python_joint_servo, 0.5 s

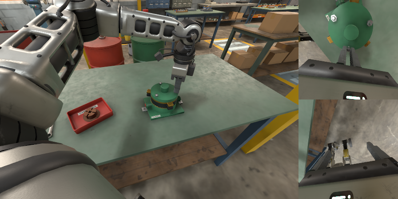R joints 118 58 -95 122 -67 98 -115, 341 -215 1067, 0 0 -100, 0 -100 0, 110. L joints 108 34 -111 87 -74 80 152, 498 170 968, 0 0 -100, 97 23 0, 12. Torso joints 393. Base. Head 34 43. Camera 109 46 1271, 61 41 -68, 56 -83 0
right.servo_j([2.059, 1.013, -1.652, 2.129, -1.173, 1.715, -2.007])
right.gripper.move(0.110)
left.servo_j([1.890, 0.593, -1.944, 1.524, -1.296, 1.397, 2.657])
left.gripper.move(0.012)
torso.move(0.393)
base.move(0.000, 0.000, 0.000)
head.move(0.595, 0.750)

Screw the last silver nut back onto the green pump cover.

left.servo_j([1.890, 0.590, -1.963, 1.526, -1.295, 1.377, 2.643])
left.gripper.move(0.000)
